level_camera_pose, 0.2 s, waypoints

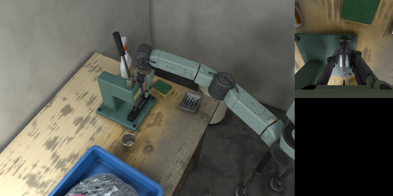R -54 1122 911, -3 100 -4, 88 0 -48, 24. Camera 1212, -3 79 61, 100 4 0
R486781478497600496588500452024

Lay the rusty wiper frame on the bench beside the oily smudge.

R486782478497600496588501452024
